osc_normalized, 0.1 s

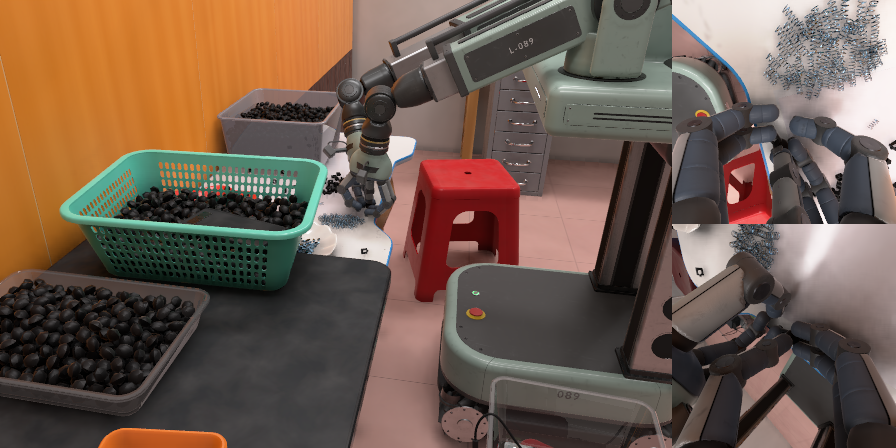R 471 157 23, -28 56 -78, 35 -70 -63, 0, tips 0 -1 141, 12 15 147, -12 16 146. L 478 187 2, 13 -5 -99, 98 -15 13, 10, tips 0 14 130, 12 -12 130, -12 -14 131. Camera 303 1322 540, 18 -88 -44, -98 -20 0

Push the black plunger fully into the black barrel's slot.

[-0.001, 0.006, 0.002, 0.000, 0.000, 0.000, 0.99, 0.000, 0.000, 0.000, 0.000, 0.000, 0.000, 0.000, -0.007, 0.003, 0.003, -0.008, -0.002, 0.000, 0.000, -0.011, 0.85, 0.000, 0.000, 0.000, 0.000, 0.000, 0.000, 0.000, 0.000, 0.000]
